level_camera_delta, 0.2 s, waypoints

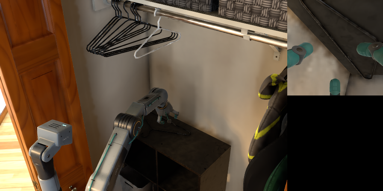R 83 1119 1505, 22 86 46, -95 8 30, 72, tips 0 -44 146, 38 22 146, -38 22 147. Camera 2158, -3 54 84, 100 5 0

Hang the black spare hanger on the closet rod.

R501503504500500500499t500501500i500500500m500500500
